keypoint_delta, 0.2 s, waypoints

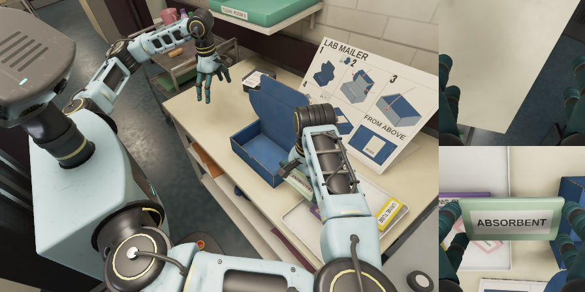R 133 557 344, 0 100 -1, -57 1 82, 95, tips 19 -56 131, 19 55 131, -19 55 131, -19 -56 131. L -99 461 706, -1 100 0, -58 -1 -82, 112, tips 19 66 131, 19 -66 131, -19 -66 131, -19 66 131. Base. Camera 673, -13 73 67, 98 17 0

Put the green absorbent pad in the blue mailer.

R479499565492502515509500491t500511502i500480502m500480502r500520502 L500500501499501499499501499 B500499500
